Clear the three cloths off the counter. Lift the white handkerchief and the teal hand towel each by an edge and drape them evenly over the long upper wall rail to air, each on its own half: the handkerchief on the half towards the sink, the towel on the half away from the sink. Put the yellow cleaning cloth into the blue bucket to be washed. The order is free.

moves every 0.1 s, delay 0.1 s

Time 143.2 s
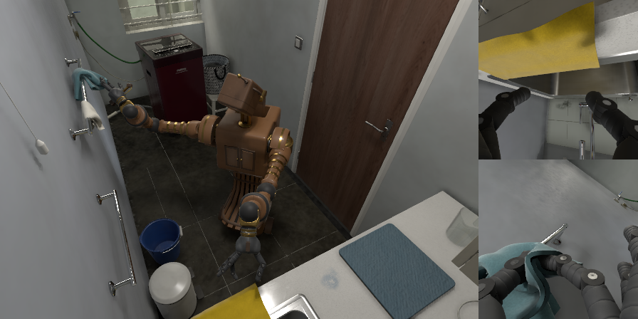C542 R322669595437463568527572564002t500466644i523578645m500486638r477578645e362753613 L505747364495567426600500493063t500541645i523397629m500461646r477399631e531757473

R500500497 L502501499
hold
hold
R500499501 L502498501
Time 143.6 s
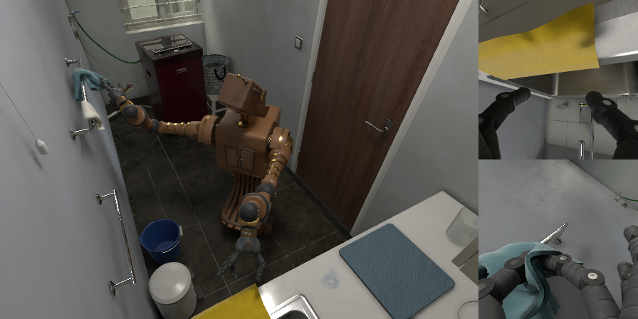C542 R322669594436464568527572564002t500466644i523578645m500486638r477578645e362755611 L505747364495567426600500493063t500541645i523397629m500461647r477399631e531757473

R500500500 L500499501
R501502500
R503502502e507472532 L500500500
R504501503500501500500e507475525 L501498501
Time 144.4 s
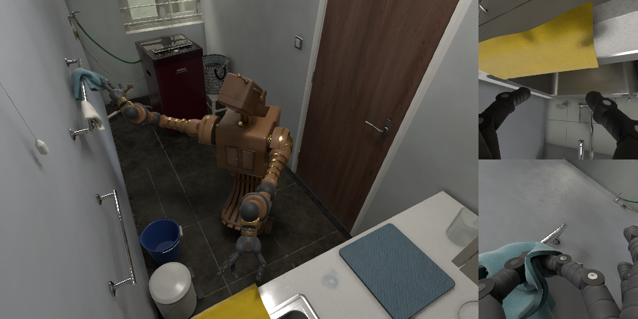C542 R323670594437463568527572564002t500466644i523578645m500486638r477578645e364747620 L505747364495567426600500493063t500541645i523397629m500461646r477399631e532757473

L501499501
R501499501
R501498501 L500500500
hold
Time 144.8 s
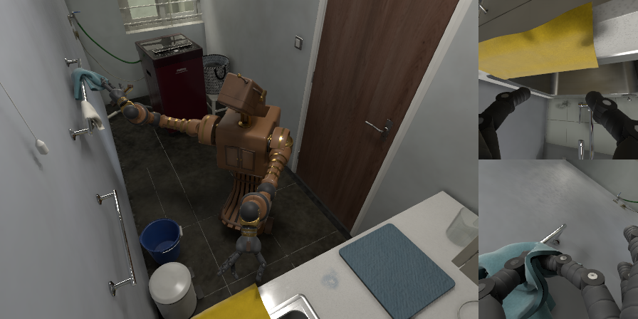C542 R323670594437463568527572564002t500466644i523578645m500486638r477578645e364747620 L505747364495567426600500493063t500541645i523397629m500461646r477399631e532758473

R502499501
hold
hold
R497499499e494522479
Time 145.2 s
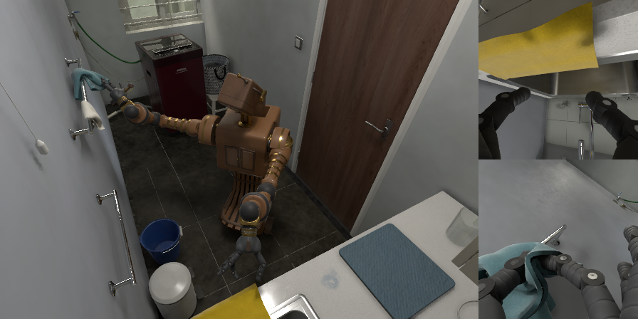C542 R323670594437463568527572564002t500466644i523578645m500486638r477578645e364747620 L505747364495567426600500493063t500541645i523397629m500461646r477399631e532758473

R497497498t500517496i500505498m500495496r500505498e490539455
R498496495t500510499i500514492m500518506r500514492e493533453
R499494493t500504501i500519488m500533508r500514492e497520463
R500493495t500501501m500539508r500519487e499511472
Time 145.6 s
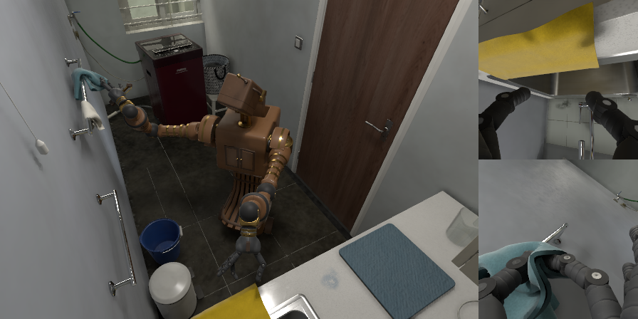C542 R322669593436464568528572564007t500470644i523586641m500494641r477586641e361758605 L505747364495567426600500493063t500541645i523397629m500461647r477399631e532758473

R500494497t500498501i500512491m500533504r500513491e500507479
R499497498i500508494m500517501r500510492e500504488
Rm500506500e500502497
Ri500503498r500502498
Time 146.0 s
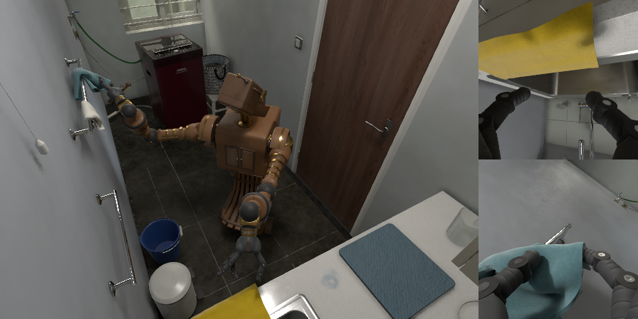C542 R322667591437464569528572564042t500470645i523601630m500529647r477601630e361762595 L505747364495567426600500493063t500541645i523397629m500461647r477399631e532758473

hold
hold
Rr500502498
R500500499
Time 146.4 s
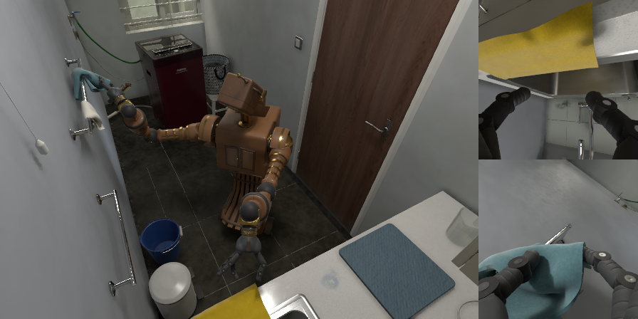C542 R322667592437463568527572564042t500470645i523602629m500529647r477601631e361762595 L505747364495567426600500493063t500541645i523397629m500461647r477399631e532758473

R499500499
R499500499
hold
hold
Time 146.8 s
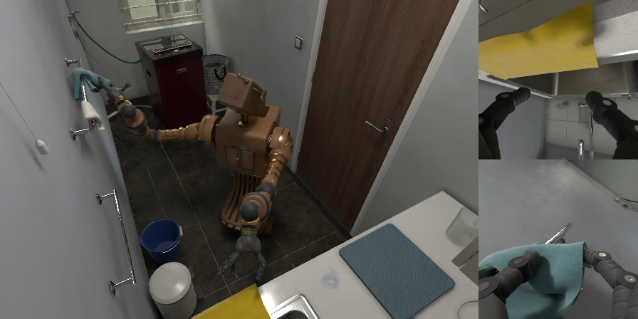C542 R321667591437464568527572564042t500470645i523602630m500529647r477601631e361762594 L505747364495567426600500493063t500541645i523397629m500461646r477399631e532758473

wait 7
Rt500495500m500504500
Rt500487500m500513500
Rt500479500m500521500
Rt500479500m500520500
hold
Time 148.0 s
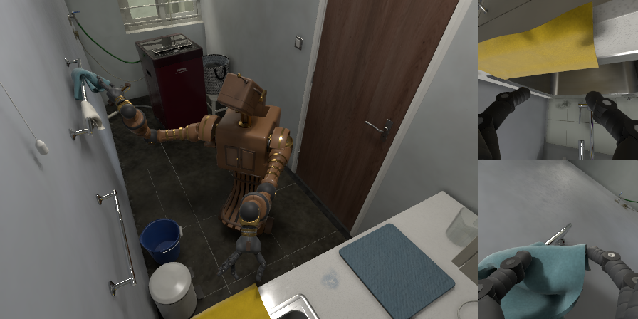C542 R321667591437463568527572564070t500456645i523602630m500544647r477601631e361762594 L505747364495567426600500493063t500541645i523397629m500461646r477399631e532758473

hold
hold
hold
hold
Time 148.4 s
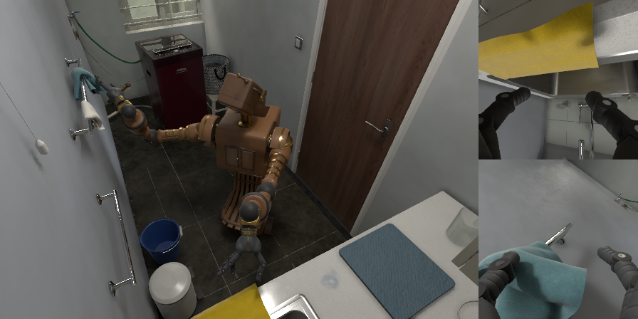C542 R321667591437463568527572564089t500446645i523602630m500553647r477601631e361762594 L505747364495567426600500493063t500541645i523397629m500461646r477399631e532758473

hold
hold
hold
hold
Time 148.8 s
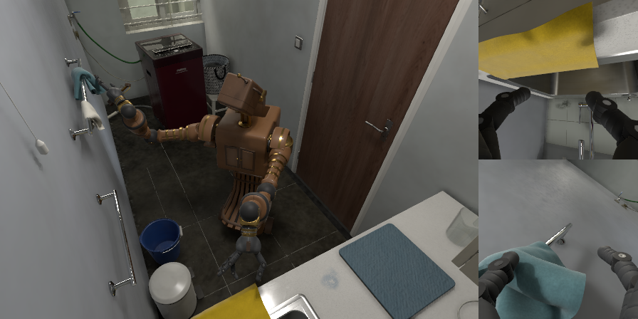C542 R321667591437463568527572564090t500445645i523602630m500553647r477601631e361762594 L505747364495567426600500493063t500541645i523397629m500461646r477399631e532758473

hold
hold
hold
hold
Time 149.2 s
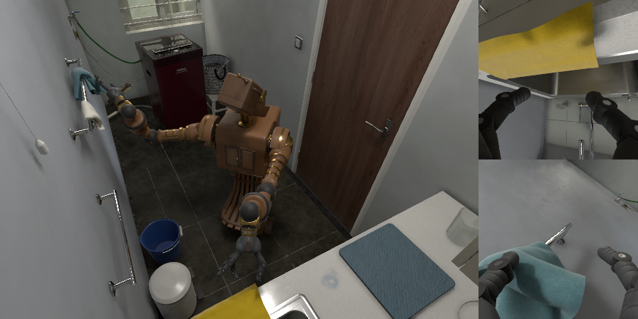C542 R321667591437463568527572564090t500445645i523602630m500553647r477601631e361762594 L505747364495567426600500493063t500541645i523397629m500461646r477399631e532758473

hold
hold
hold
hold
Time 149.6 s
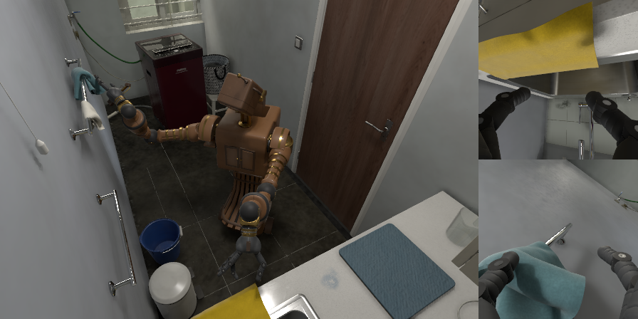C542 R321667591437463568527572564090t500445645i523602630m500553647r477601631e361762594 L505747364495567426600500493063t500541645i523397629m500461647r477399631e532758473

hold
hold
hold
hold
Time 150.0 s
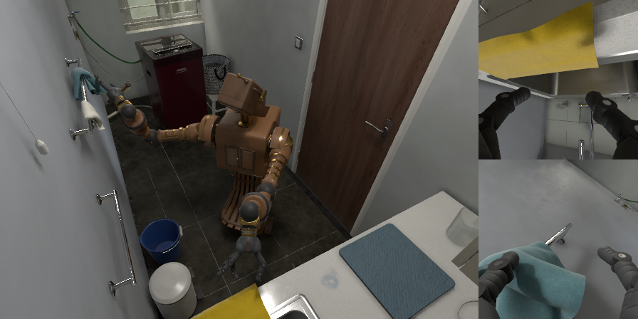C542 R321667591437463568527572564090t500445645i523602630m500553647r477601631e361762594 L505747364495567426600500493063t500541645i523397629m500461646r477399631e532758473

hold
hold
hold
hold
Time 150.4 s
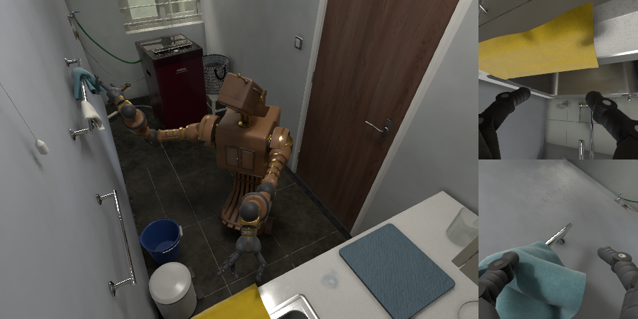C542 R321667591437463568527572564090t500445645i523602630m500553647r477601631e361762594 L505747364495567426600500493063t500541645i523397629m500461646r477399631e532758473

hold
R503498500501500499500t500505500m500496500r500502498 L500502498
R508496499501500497500 L500505496499499500500
R517496498503500494500m500496500 L501507495
R526496498505500492500t500505500i500499500m500493500r500501499 L500508494499500500500
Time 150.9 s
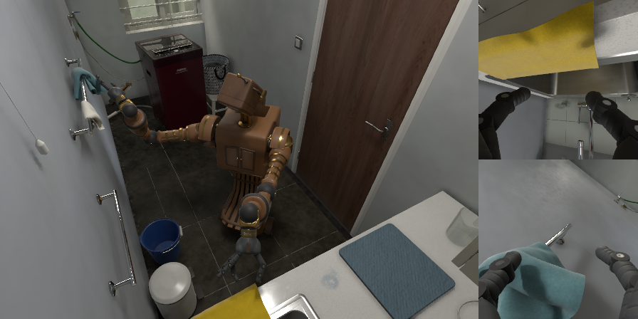C542 R324666591436465568530570565083t500449645i523602630m500550647r477600631e361763591 L505748363496566425600500494063t500541645i523397629m500461647r477399631e532758473

R533496499507499491500t500501500i500500499m500499500r500502498 L501506495499499500500
R537497497508496490500t500503500i500500499m500492500r500502498 L501505496
R538497488509490493500t500499500m500502500r500504496 L500506496499500500500
R535496477510484497500i500502498 L500507495499500500500
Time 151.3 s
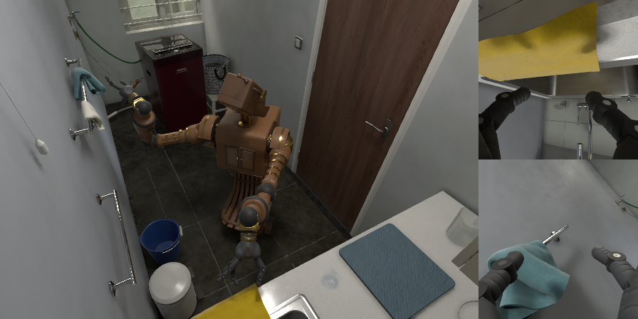C542 R339665589427467560535557574076t500451645i523598633m500544647r477599632e362763582 L505751360496566425600500495063t500541645i523397629m500461647r477399631e532758473

R526493466510479501500t500499500 L500507494499499500500
R517491459510476503500i500505496 L500505495
R515491455510475505500 L500505496499499500500
R517490454511475506500 L500505496498499501500
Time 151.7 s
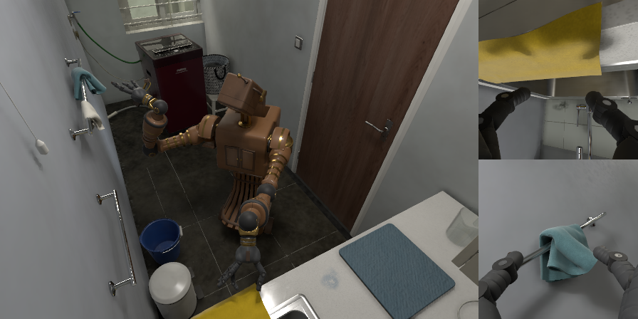C542 R349662572413459527507545589080t500450645i523598633m500548647r477600632e366764567 L505754358497565424600500496063t500541645i523397629m500461646r477399631e532759473

R520492452511475506500 L500507495
R523493451511475507500i500502498 L500506494499500500500
R527495451512475508500 L500506495499499500500
R530497452512475508500 L500505496499499500500
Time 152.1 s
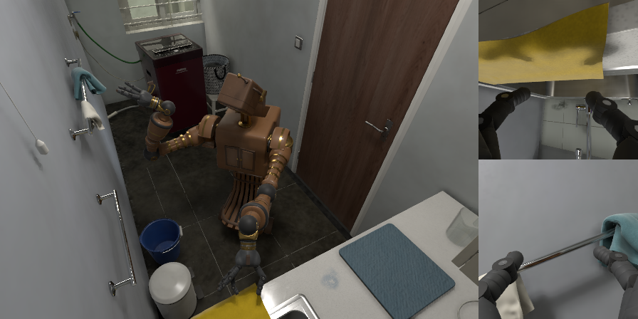C542 R359658549415449486468528591080t500450645i523601630m500548647r477600632e369765558 L505757355498563422600500497063t500541645i523397629m500461647r477399631e532759473

R533500452513475507500i500502498 L500506496
R535503452514476507500 L501506495499499500500
R535507452515478507500i500503497 L501506495499499500500
R533512453517479507500 L500506495499500500500
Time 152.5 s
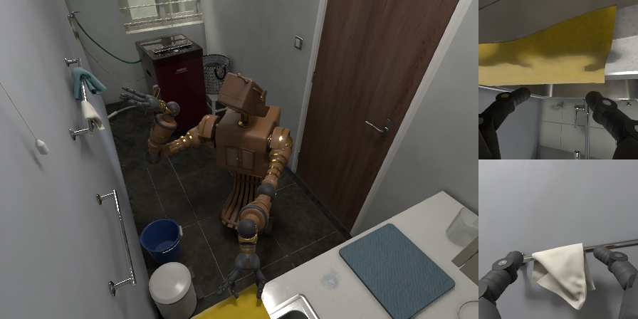C542 R374659527434447448436505576080t500450645i523601631m500548647r477600632e373765551 L505760353499562422600500499063t500541645i523397629m500461646r477399631e532759473

R533515453518480507500 L500503497499500500500
R533518454518480507500
R533521455518479507500
R532524457517479507500
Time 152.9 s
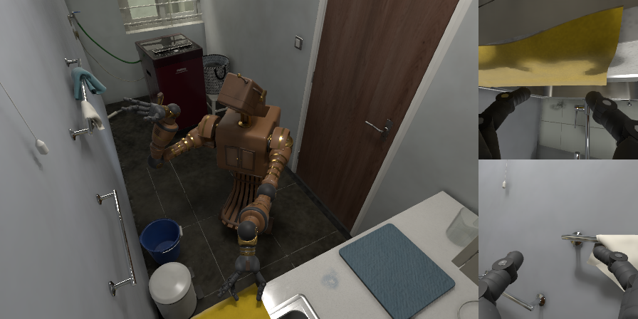C542 R390666506460459418417479552080t500450645i523601631m500548647r477600632e378767544 L505762352499561421600500499063t500541645i523397629m500461646r477399631e532759473

R531527459517479506500
R531530460518479506500
R532533461518478507500
R531535463517478506500
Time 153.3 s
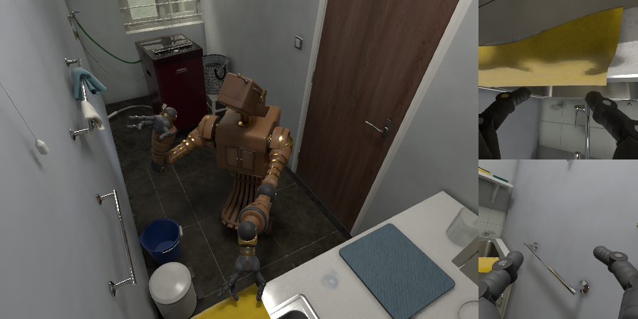C542 R406679487492479402409461516080t500450645i523600631m500548647r477600632e383771539 L505762352499561421600500499063t500541645i523397629m500461647r477399631e532759473

R528537465516477504500
R526539467516476503500
R524542469515475502500
R522544471514475501500
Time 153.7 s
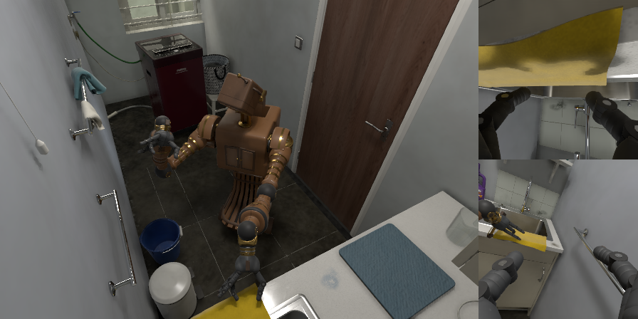C542 R420696472528503404414455474080t500450645i523600631m500548647r477600632e389777535 L505762352499561421600500499063t500541645i523397629m500461646r477399631e532759473

R519546473513475498500
R517548474512475495500
R513550476511475493500
R510553477510476490500
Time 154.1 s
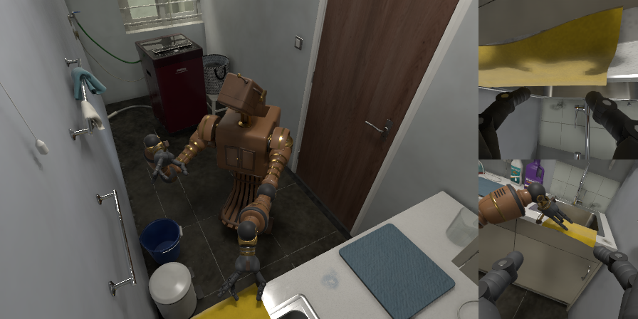C542 R429717461563517424431467436080t500450645i523600631m500548647r477600632e395786533 L505762352499561421600500499063t500541645i523397629m500461647r477399631e532759473

R506556478509478487500
R502557479508480485500
R499553482507484485500
R497546486506489486500
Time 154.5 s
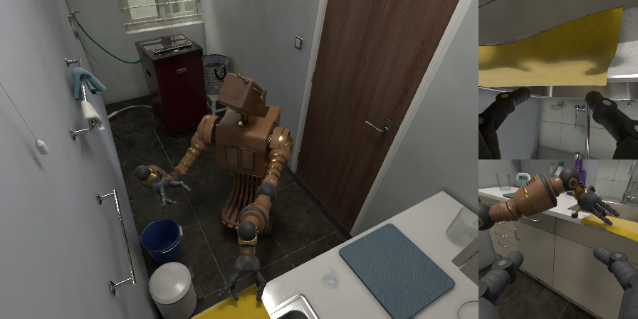C542 R432742452587510451452489413080t500450645i523600631m500548647r477600632e402798534 L505762352499561421600500498063t500541645i523397629m500461646r477399631e532759473

R497532491504494490500
R498519496502497494500
R499508499
hold
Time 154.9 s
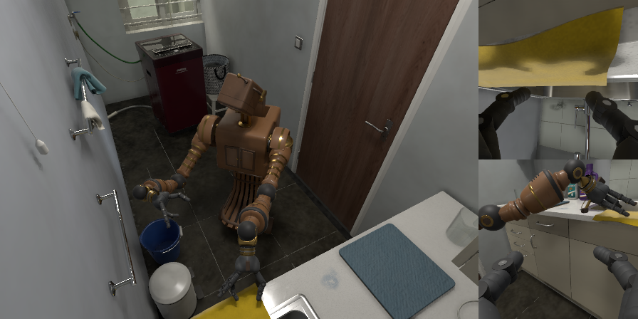C542 R431754448592500460460500408080t500450645i523600631m500548647r477600632e405803536 L505762352499561421600500499063t500541645i523397629m500461647r477399631e532759473

hold
L501508500
L501516500
L501516500
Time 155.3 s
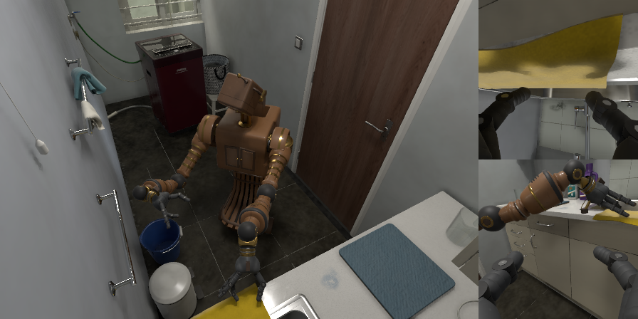C542 R431754449591500459459500409080t500450645i523600631m500548647r477600632e405804537 L505764352499562421600500499063t500541645i523397629m500461646r477399631e532760473

L501512500
hold
L500502501
hold
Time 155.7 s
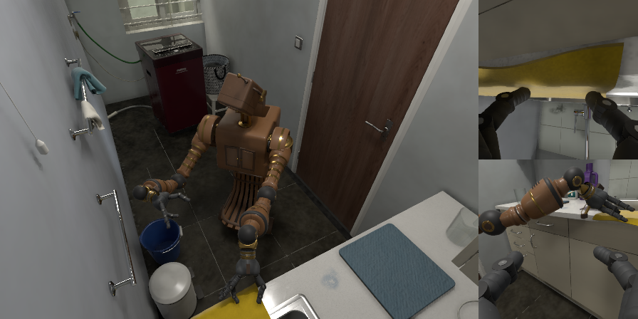C542 R431754449591500459459500409080t500450645i523600631m500548647r477600632e405804537 L506768352499561421600500499062t500541645i523397629m500461647r477399631e533764473

hold
Lt500496500m500504500r500498498
Lt500495500m500505500
hold
Lt500495500m500505500
Lt500495500m500505500
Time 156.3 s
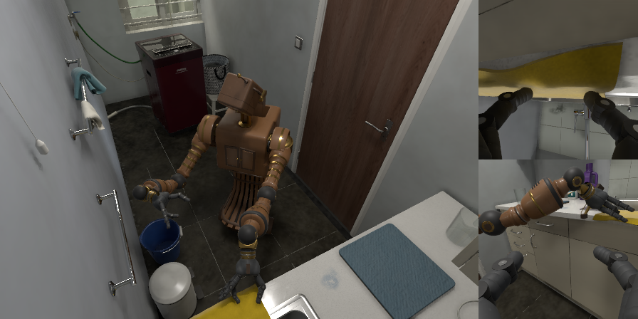C542 R431754449591500459459500409080t500450645i523600631m500548647r477600632e405804537 L506768352499561421600500499057t500538645i523397629m500464647r477400631e533764473

Lt500495500m500505500
Lt500495500m500505500
Lt500495500m500505500
Lt500495500m500505500
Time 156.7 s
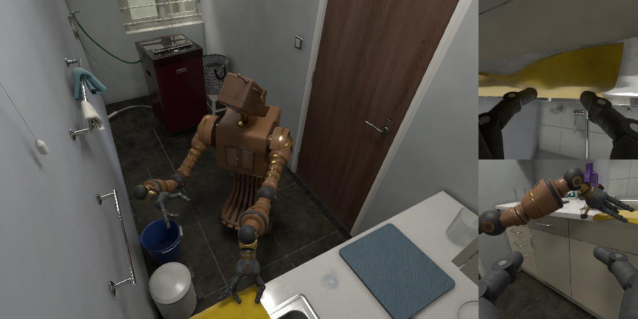C542 R431754449591500459459500409080t500450645i523600631m500548647r477600632e405804537 L506768352499561421600500499047t500534645i523397629m500469647r477400631e533764473

Lt500494500m500505500
Lt500494500m500505500
Lt500494500m500505500
Lt500494500m500505500
